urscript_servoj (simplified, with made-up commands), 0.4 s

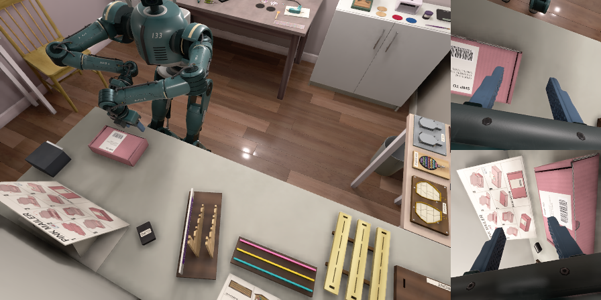R joints 87 21 -114 139 7 -107 24, 404 -48 163, 92 9 -38, -37 -3 -93, 59. L joints 106 30 -105 88 116 -91 61, 455 128 183, -24 -2 -97, -11 99 1, 60. Torso joints 371. Base. Camera 868 756 976, -50 -24 -83, -45 89 1
right: servoj([1.5110, 0.3683, -1.9932, 2.4182, 0.1253, -1.8724, 0.4137])
right: rq_move(118)
left: servoj([1.8414, 0.5168, -1.8409, 1.5280, 2.0244, -1.5805, 1.0637])
left: rq_move(115)
set_torso([0.371])
set_base([0.000, 0.000, 0.0000])

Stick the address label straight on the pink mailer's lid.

halt
